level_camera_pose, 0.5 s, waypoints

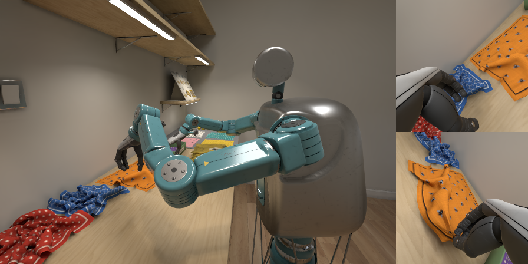R -129 373 1040, -1 100 0, -97 -1 -23, 0, tips 16 43 122, 21 56 124, 4 57 124. L -241 293 686, 9 100 3, 94 -7 -33, 45, tips 15 -17 124, 21 -77 125, 4 -77 125. Base. Camera 1220, 0 22 98, 100 -1 0
R468593510499600500403499477000t500500500i500500500m500500500 L440573422509600503594493467045t500500500i500500500m500500500 B500500500

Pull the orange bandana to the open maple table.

Rt500505498i500495498m500499500 L443580446501600502576500434049t500501500i500498500m500498500
